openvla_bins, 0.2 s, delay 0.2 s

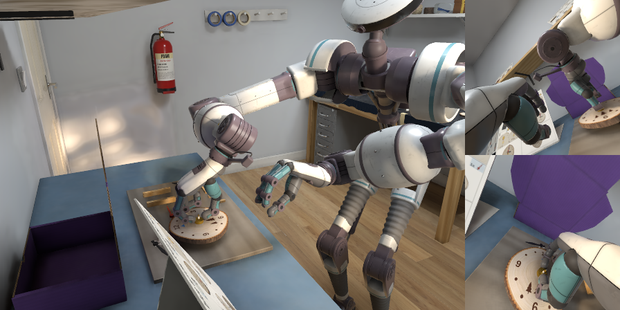R -92 172 939, 2 93 36, -97 11 -23, 6, tips 23 39 134, 30 75 136, 9 55 79. L 87 118 856, -64 73 -24, 49 63 61, 31, tips 21 -32 153, 30 -83 155, 6 -84 154. Base. Camera 551, -2 -93 -37

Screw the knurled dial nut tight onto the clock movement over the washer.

129 128 128 128 129 129 6 121 113 135 127 142 136 128 128 128 128 128 128 128 128 128 66 128 128 128 128 128 128 128 128 128 128 128 128
